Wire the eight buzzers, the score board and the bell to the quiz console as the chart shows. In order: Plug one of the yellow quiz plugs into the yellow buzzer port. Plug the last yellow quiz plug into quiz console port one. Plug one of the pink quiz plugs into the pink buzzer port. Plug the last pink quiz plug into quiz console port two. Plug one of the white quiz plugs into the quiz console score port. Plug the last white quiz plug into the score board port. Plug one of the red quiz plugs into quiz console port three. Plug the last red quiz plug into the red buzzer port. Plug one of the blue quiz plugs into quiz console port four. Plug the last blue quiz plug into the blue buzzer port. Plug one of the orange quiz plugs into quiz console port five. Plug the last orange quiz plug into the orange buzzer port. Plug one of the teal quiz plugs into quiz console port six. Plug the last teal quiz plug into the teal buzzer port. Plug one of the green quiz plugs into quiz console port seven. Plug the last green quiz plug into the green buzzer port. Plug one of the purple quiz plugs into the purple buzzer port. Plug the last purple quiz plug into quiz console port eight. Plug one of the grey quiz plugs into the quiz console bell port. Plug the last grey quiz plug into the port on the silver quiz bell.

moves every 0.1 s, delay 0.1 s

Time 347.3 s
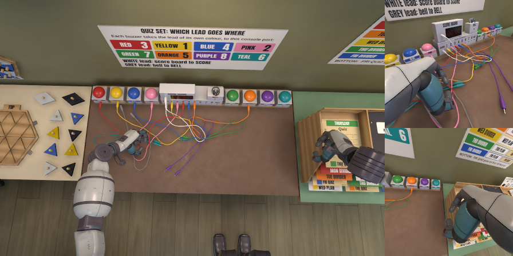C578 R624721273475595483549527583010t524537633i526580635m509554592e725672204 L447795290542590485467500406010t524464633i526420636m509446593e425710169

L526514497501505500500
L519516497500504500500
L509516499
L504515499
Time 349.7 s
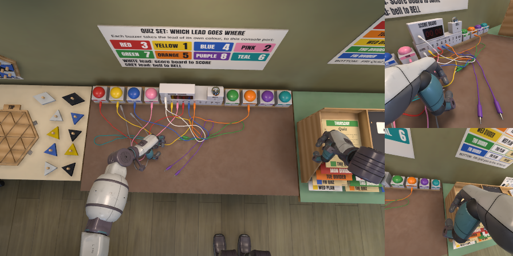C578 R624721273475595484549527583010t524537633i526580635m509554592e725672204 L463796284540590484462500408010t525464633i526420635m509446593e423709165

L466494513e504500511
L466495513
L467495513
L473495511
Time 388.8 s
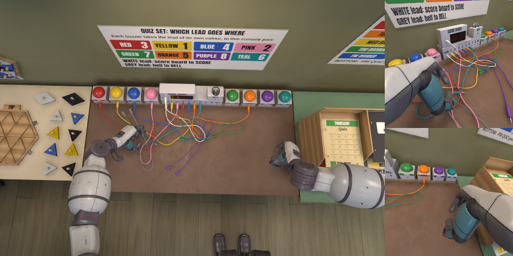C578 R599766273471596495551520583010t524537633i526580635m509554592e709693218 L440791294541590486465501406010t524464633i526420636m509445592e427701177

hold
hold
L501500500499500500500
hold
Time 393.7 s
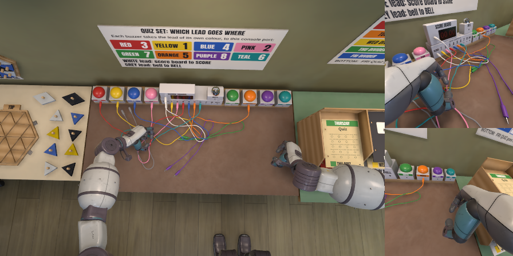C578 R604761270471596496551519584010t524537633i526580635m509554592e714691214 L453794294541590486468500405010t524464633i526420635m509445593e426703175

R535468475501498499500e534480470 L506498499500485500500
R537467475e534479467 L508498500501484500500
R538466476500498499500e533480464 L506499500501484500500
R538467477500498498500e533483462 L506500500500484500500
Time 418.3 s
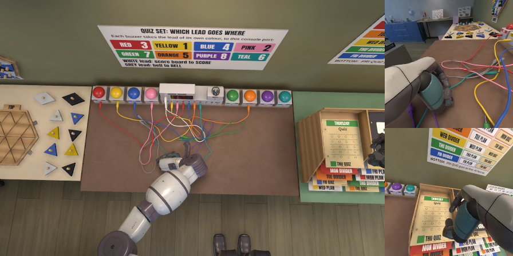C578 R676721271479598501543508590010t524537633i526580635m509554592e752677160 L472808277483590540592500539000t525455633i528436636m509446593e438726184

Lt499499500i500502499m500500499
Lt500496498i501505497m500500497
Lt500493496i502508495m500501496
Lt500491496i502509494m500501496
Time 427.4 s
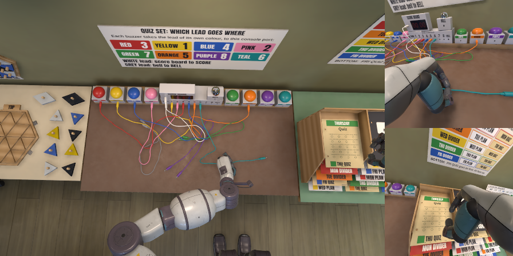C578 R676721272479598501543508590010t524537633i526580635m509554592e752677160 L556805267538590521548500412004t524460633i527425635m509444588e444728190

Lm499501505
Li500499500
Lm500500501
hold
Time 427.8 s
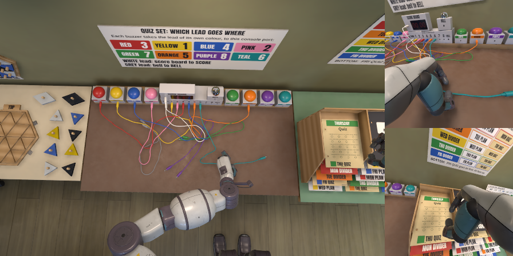C578 R676721272479598501543508590010t524537633i526580635m509554592e752677160 L556805267538590521548500412010t524463633i526420635m508446593e444728190

hold
hold
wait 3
L500495500
L500487500
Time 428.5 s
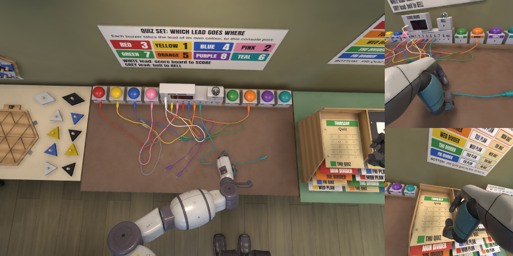C578 R676721272479598501543508590010t524537633i526580635m509554592e752677160 L556804267539590520548500412010t524463633i526420635m509446593e444728190

L500479500
L501475499500501500500e496488502
L509477499500503500500e499489506
L521482498500507500500e505493511
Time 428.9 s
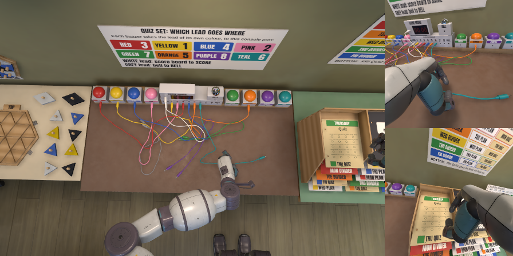C578 R676721272479598501543508590010t524537633i526580635m509554592e752677160 L557795267539590520546500411010t524463633i526420635m509446593e443724191

L534490496500511500500e512499516
L541495496500514500500e516502518
L545499495500515500500e519505519
L544501496500515500500e520505519
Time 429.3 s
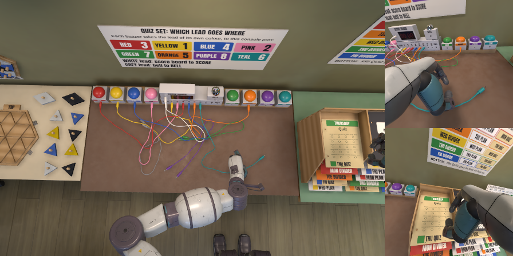C578 R676721272479598501543508590010t524537633i526580635m509554592e752677160 L573793265542590513530500405010t524463633i526420635m509446593e449725198

R500500500 L538501496500514499500e518504516
L530501497500511499500e513502512
L518500497500506499500e508501508
hold
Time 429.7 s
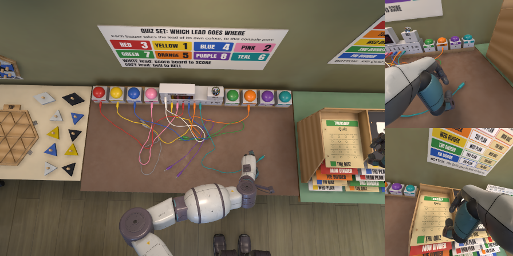C578 R676721272479598501543508590010t524537633i526580635m509554592e752677160 L586793264543590507515500401010t524463633i526420635m509446593e455726204

L501500499
hold
hold
L503503502500497500500
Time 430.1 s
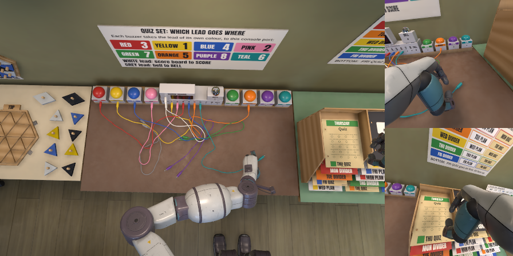C578 R676721272479598501543508590010t524537633i526580635m509554592e752677160 L586793263544590507515500401010t524463633i526420635m509446593e455726204

L506505504500493500500
L508507505500490500500
L509507506500489500500
L510508506500488500500
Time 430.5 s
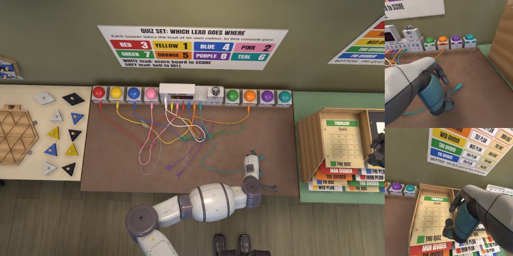C578 R676721272479598501543508590010t524537633i526580635m509554592e752677160 L589795266543590511526500404010t524463633i526420635m509446593e461731206

L509508507501488501500
L509508506501488501500e524514509
L510507506500487500500e524513509
L510507507500487500500
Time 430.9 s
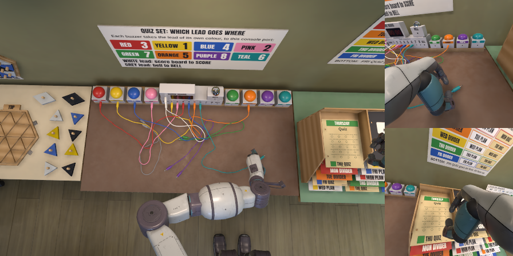C578 R676721272479598501543508590010t524537633i526580635m509554592e752677160 L592798269540590519543500410010t524463633i526420635m509446593e470737210

L510509506500488501500
L509510506500488501500
L508511505500489501500
L506513504501493500500
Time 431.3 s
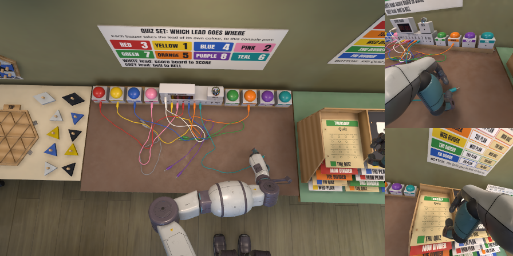C578 R676721272479598501543508590010t524537633i526580635m509554592e752677160 L596803272536590525558499419010t524463633i526420635m509446593e479744212

L504515502501496500500e510507501
L500515501
L500512500
hold
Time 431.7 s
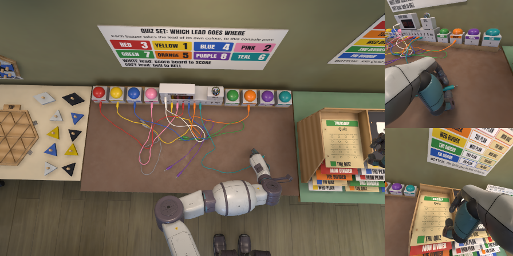C578 R676721272479598501543508590010t524537633i526580635m509554592e752677160 L597807272536590527560500420009t525463632i526420635m509446593e482746211

L500505500
hold
Lt499501502
hold
Lt499498501i500503500
L500504500t499497501i500504500
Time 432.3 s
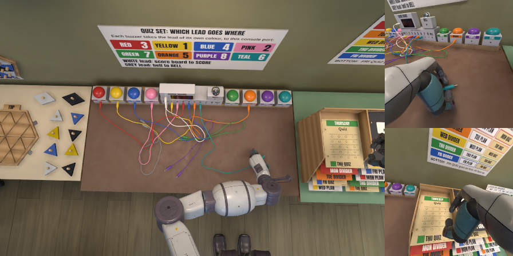C578 R676721271479598501543508590010t524537633i526580635m509554592e752677160 L597807272536590526560500420008t525462632i526421635m509446593e482747211

Li500504500
L499503501t499497501i500504500
Li500504500
Lt499497501i500505501
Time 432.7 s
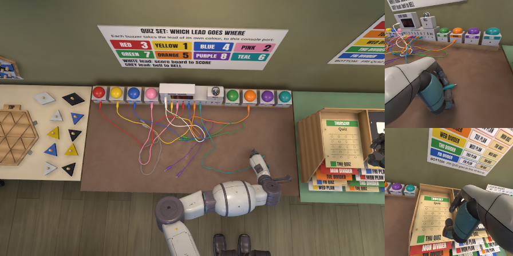C578 R676721271479598501543508590010t524537633i526580635m509554592e752677160 L597807272536590526560500420003t525460633i527426635m509446593e482747211

Li500505500
Lt499497500i501505500
L499502501t499496500i501506499
L499499501t499499500i500502499
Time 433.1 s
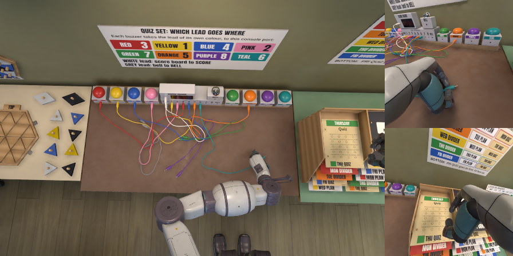C578 R676721271479598501543508590010t524537633i526580635m509554592e752677160 L597807272536590527560500420000t525458633i527431636m509446593e482747211

L499495501t500496498i501504497m500500497
L499492501t501492496i502507495m500501496
L499486500t501495497i501504497m500500496
L499480498t500498499i500502499m500500496e496490505
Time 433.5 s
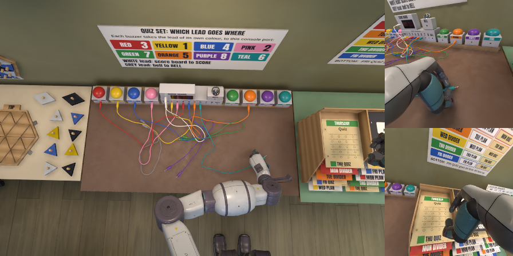C578 R676721272479598501543508590010t524537633i526580635m509554592e752677160 L596805272535590527560500420000t525457633i528432635m509446589e482746212

L496475496m500500496e493487505
L491472493m500500496e488486502
L488474491m500500496
L489478493t500497499i500503498m500500496
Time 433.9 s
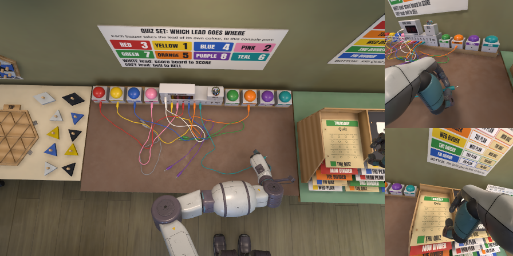C578 R676721272479598501543508590010t524537633i526580635m509554592e752677160 L593793270535590527560500420000t525457633i527431635m509446584e477741212

L493487495t501496498i501504497m500500496
Lt501495498i501505497m500499497
Lt500498499i500502499m500499498
hold
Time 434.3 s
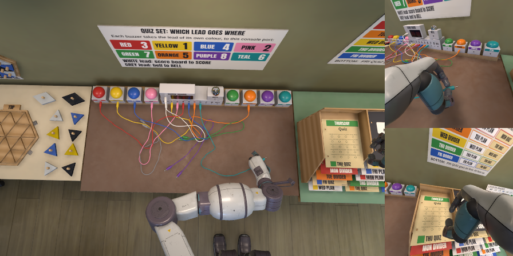C578 R676721272479598501543508590010t524537633i526580635m509554592e752677160 L591790268535590527560500420000t525457633i527431635m509445580e475740212

hold
Lt501496499i501504499
R499498500 L499499501499500500500
R492492500498501501500 L493497507497498498500
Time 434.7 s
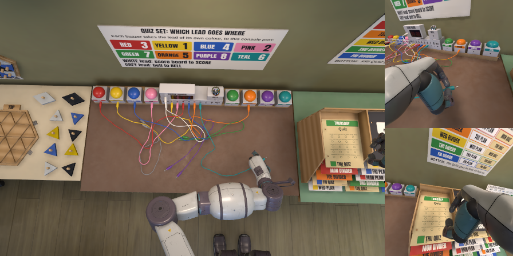C578 R676721272479598501543508590010t524537633i526580635m509554592e752677160 L591790268535590526560500420000t525457633i528431636m509445579e476739212

R484483501496502501500 L485495515495495496500e490493498
R473472501494503502500 L475492524492491494500i500505497e485490496
R465463502492504502500 L468490531490488491500i500504498e482488495
R461458502491505502500 L463488534489487490500t500495498i501505497e480488493
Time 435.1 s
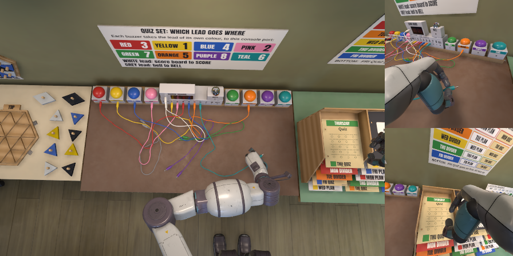C578 R669713271477597496545514588010t524537633i526580635m509554592e748672169 L585788275539589522566490426000t525457633i527432636m509445579e470736211

R458459501490505502500 L462489534489487489500t500494498i501506497e480490492
R455466501489506503500 L462489534490486489500t500493497e481490492
R451478501488506504500 L462490533491486488500t501492497i502507496
R450499502488506505500e471488541 L462492533491487488500t501492496i502508495
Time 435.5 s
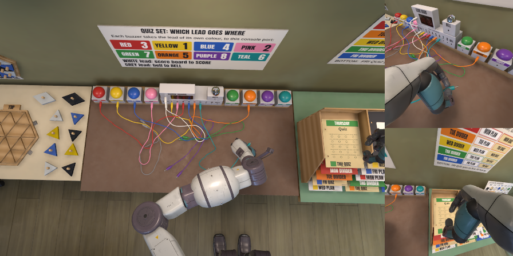C578 R652698271472595485551528581010t524537633i526580635m509554592e737664187 L570783289549586518576469443000t525457633i527431636m509445579e463732207

R452519502488505505500e475497535 L461495532492487487500t501491496i502509495
R458536501490504504500e479505529 L461497531493487487500
R465544500492504504500 L460498530493486487500
R471549500493504504500 L461499529494486487500
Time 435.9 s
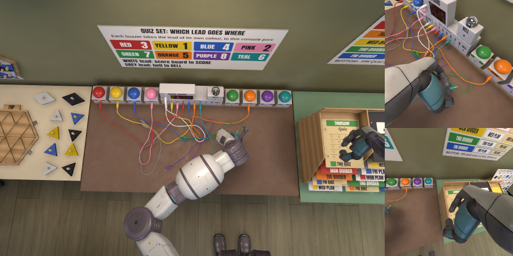C578 R631709271464589472554544571010t524537633i526580635m509554592e728665199 L553781303562576519577447464000t525457633i528431636m509445579e457731203

R474552500494503504500 L463503528495487487500
R476553500495503503500e489521515 L468507528496489488500e494501494
R477553500496503503500e489521514 L474513526497490489500
R478554500496503503500e489523513 L485517521498493493500
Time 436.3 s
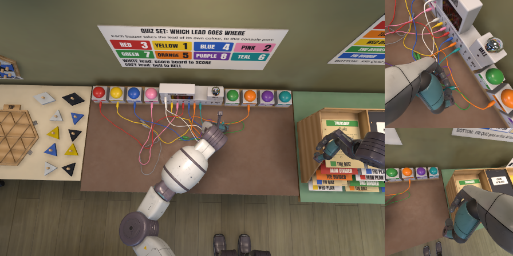C578 R622727270460585467555551566010t524537633i526580635m509554592e723674206 L541782313570567524572433479000t525457633i528431636m509445579e455732201

R479554500496502503500e488525513 L495519515499496496500
R480554500496502503500e488525512 L501511509
R480554500496503503500e487526512
R480553499496503503500e487527511 Lt501494497i500506496m500499499
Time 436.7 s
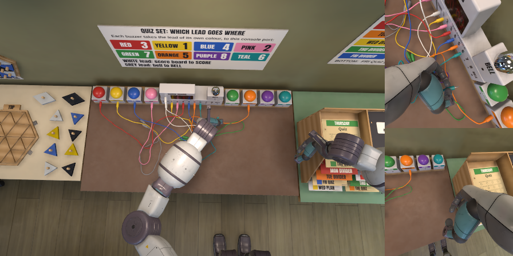C578 R613749271456581463555558560010t524537633i526580635m509554592e718684211 L538788319572564527568429484000t525457633i528431636m509445579e458734202

R480548499497502503500e487526510 L500500499t501496498i500504497
R484539500498502502500e490521507
R489528500498502502500e492515505 Li501504498
R495514500
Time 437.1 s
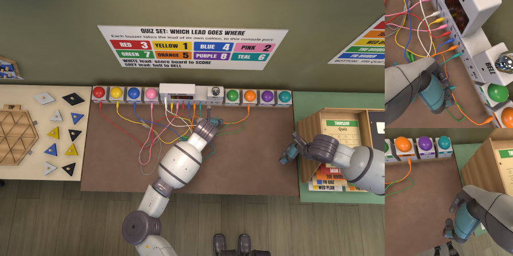C578 R605768270451578460555563555010t524537633i526580635m509554592e713693215 L538788319572564527569429483000t525457633i527431636m509444578e458734202

hold
R500500500501500500500
hold
R500500500
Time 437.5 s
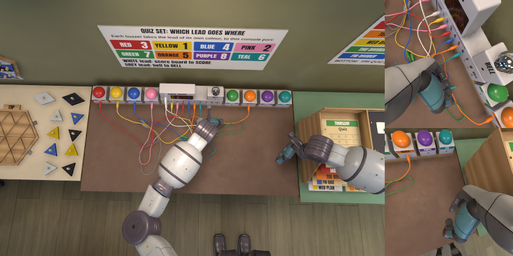C578 R605769270451577460555563555010t524537633i526580635m509554592e713693215 L538788319572564527569429483000t525457633i528431636m509444578e458734202

R501495496 L502496496
R505487488501499499500 L504489489
R509477477502498498500 L514484488500499501500
R513468468503498498500 L529485492500498503500
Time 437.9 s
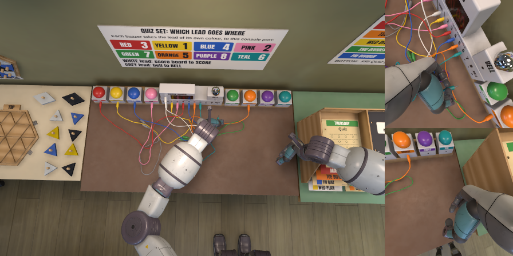C578 R606766267452578460555562556010t524537633i526580635m509554592e716691213 L540785316572564527569429484000t525457633i528431636m509444578e456733201

R515462462504498498500e524479479 L543489499500497504500
R518460460504497497500e525477477 L548493505500497504500t501495498i501506497
R518459460503497497500e523477477 L549495507500497504500t501496498i501505497
R517459460503497497500e521479477 L548496507500497504500i501504498e536501526
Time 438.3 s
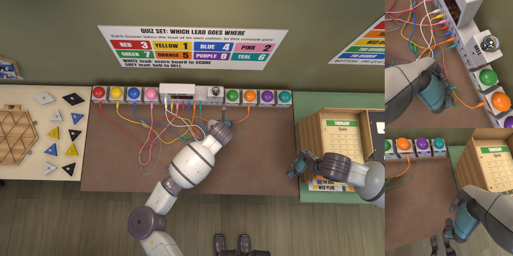C578 R612751252456582464555556562010t524537633i526580635m509554592e726683203 L556781316568567530573433486000t525457633i528431636m509444578e468734210

R517458461503497497500e521479475 L548496506500497504500e538500525
R519457462503496497500e520479474 L548497505500497504500i500504498e539500523
R523458465504496496500e521480471 L549501503500497504500e541502521
R529458470506495495500e522482467 L549504502500497504500e542502519
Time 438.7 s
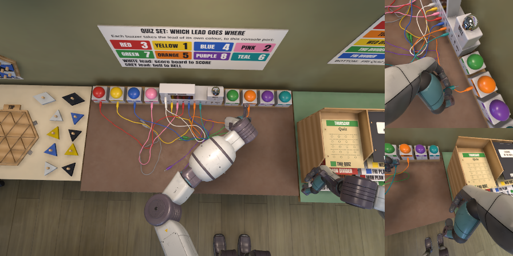C578 R620734237460586468555550567010t524537633i526580635m509554592e735674192 L575780319563571532577437489000t526457633i527431636m509444578e483735220

R535463484507494495500e522486464 L549503501501496503500e542501517
R541472504508494495500e520491464 L548506499500496504500
R543484522508494495500 L547509498500497504500
R540494534508494495500 L547510498500497504500
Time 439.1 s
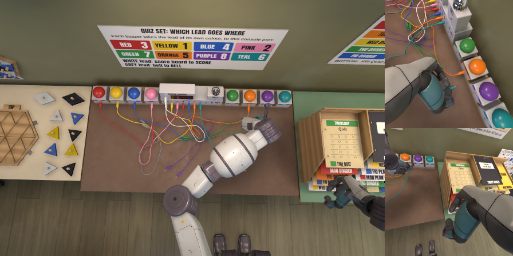C578 R635721233469592476553538576010t524537633i526580635m509554592e744671178 L594782319558574535580441493000t526457633i527431636m509444578e501735226

R533501535507495496500 L547512497500497503500
R525501529506496497500 L547512496500497503500e546501509
R515500517505498498500 L544513497500497503500e546499508
R506500507 L543512499500497503500e547498506
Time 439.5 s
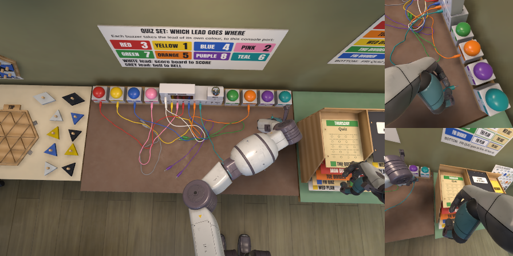C578 R647721247475595482549529583010t524537633i526580635m509554592e746673173 L613787318553576537583444497000t526457633i527431636m509444578e519736230

L536514506500497503500t500495498i501506497
L526515515500498503500t500494498
L515515522t501493497i502507496
L506512523500499501500t501492497i502508496
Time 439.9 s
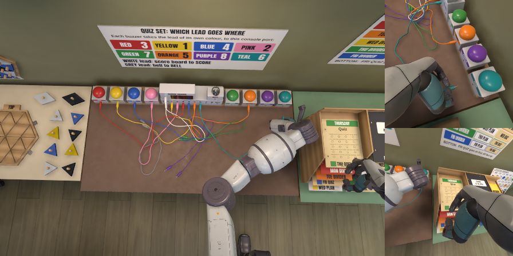C578 R648721247475596484549527583010t524537633i526580635m509554592e746673173 L626793322549579538585448500000t525457633i527431636m509444578e536735231

L501507518t501491496i501509495
Li501509495
hold
R500500499 Lt501493497i502508496
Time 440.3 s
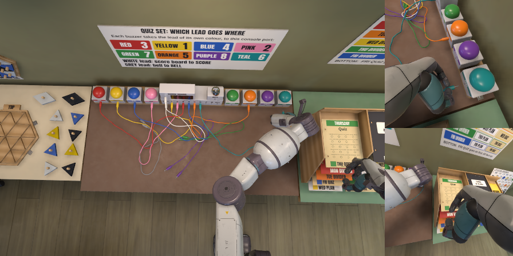C578 R648721248475596484549527583010t524537633i526580635m509554592e746673173 L627796328548579538585448500000t525456633i527431636m509444578e541734231

Lt501496498i501505497
Lt501497498
hold
hold
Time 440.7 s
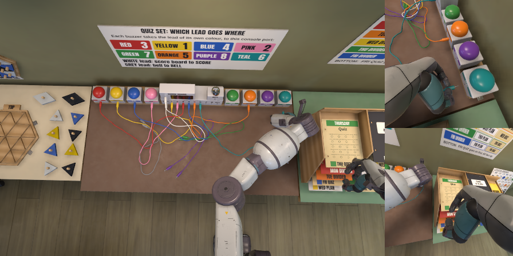C578 R648721247475596484549527583010t524537633i526580635m509554592e746673173 L627796328548579539585448500000t526457633i527432636m509444578e540734231

L500500505500501500500
L500500509500501501500
L500499509500501501500
L501500506
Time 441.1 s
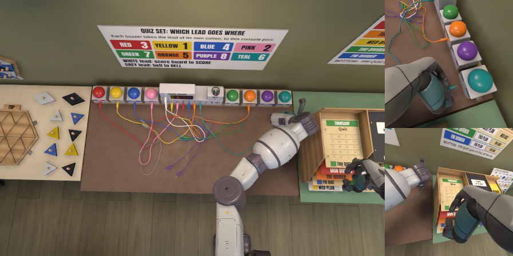C578 R648721247475596484549527583010t524537633i526580635m509554592e746673173 L627796331548579538586449499000t526457633i527432636m509444578e543733232

L501500505
L501500505
L500500506
L500500505
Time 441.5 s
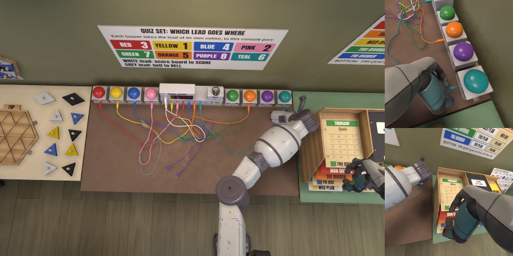C578 R648721247475596484549527583010t524537633i526580635m509554592e746673173 L627796332548579538586449499000t526457633i527432636m509444578e545732232

L500500505
L500500504
Lt500495498i501504498
Li501505498
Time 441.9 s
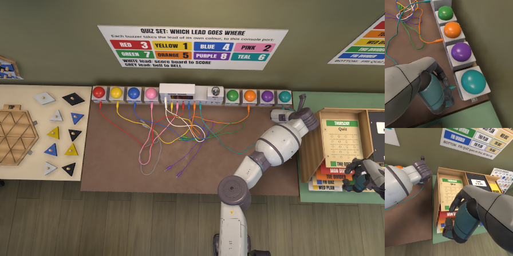C578 R648721247475596484549527583010t524537633i526580635m509554592e746673173 L627796334548579538586449499000t525457633i527432636m509444578e546731232

L500500502t501494498i501506497
Lt501493497i501507496
Lt502492497i502508496
Lt502491496i502509495
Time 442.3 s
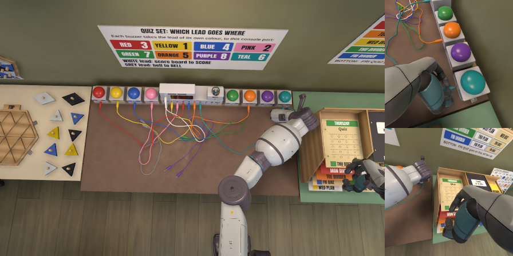C578 R648721247475596484549527583010t524537633i526580635m509554592e746673173 L627796334548579538586449499000t525457633i527431636m509444578e546731232

L500500502t502486493i503514492m500501501
L500500504t503481490i504519488
L501499505e502493503
L501499506t504480490i505520487e503490504
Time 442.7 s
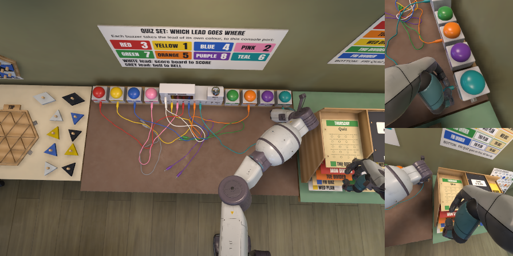C578 R648721247475596484549527583010t524537633i526580635m509554592e746673173 L627796335548579538586449499000t524456633i527431636m509445579e547730233

L502499505e502490504
L502498504t504480489e502490503
L502499504e502491503
L502499504e502491503
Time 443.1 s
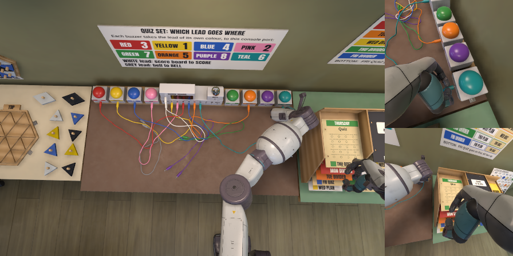C578 R648721247475596484549527583010t524537633i526580635m509554592e746673173 L627796335548579538586449499000t524455633i527431637m509445579e547727234

L501501504e502494502
Le501496501
L500500504
L499500504
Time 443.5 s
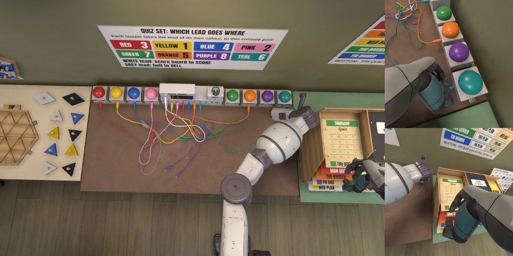C578 R648721247475596484549527583010t524537633i526580635m509554592e746673173 L628796336548579538586449499000t524455633i527431637m509445579e547726235

hold
L499499504
L499498504
hold
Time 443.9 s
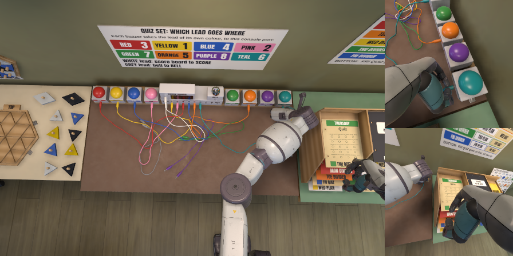C578 R648721247475596484549527583010t524537633i526580635m509554592e746673173 L627796336548579538586449499000t524455633i527431637m509445579e546726235

L500497505
L501497505
L502498504
L503499504e503494501
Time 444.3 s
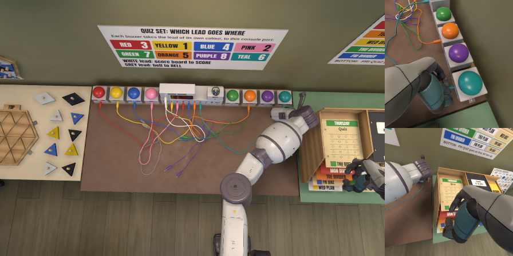C578 R648721247475596484549527583010t524537633i526580635m509554592e746673173 L627796336547579538586449499000t524455633i527431637m509445579e547726235

L502499505e503491502
L501499507e504490503
L501499508e505490502
L502499507e505491502
